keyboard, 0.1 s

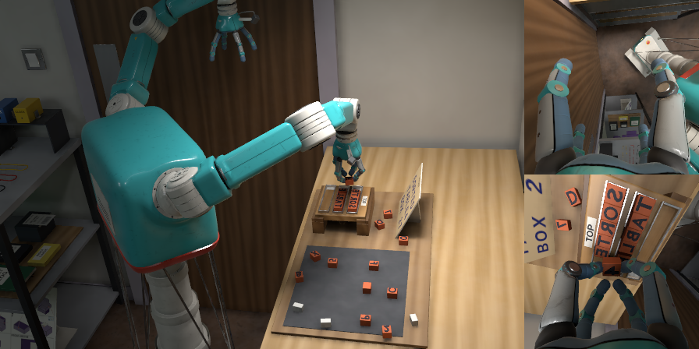R 146 960 1620, 0 100 7, -72 -5 69, 21, tips 0 -23 122, 23 0 122, 0 12 118, -12 0 118. L -165 674 1962, 0 100 0, 44 0 -90, 126, tips 0 73 123, 73 0 123, 0 -73 123, -73 0 123. Base. Camera 1092, -5 50 87, 99 11 0

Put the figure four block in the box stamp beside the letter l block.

R> a3 f6 w6 e2 x15
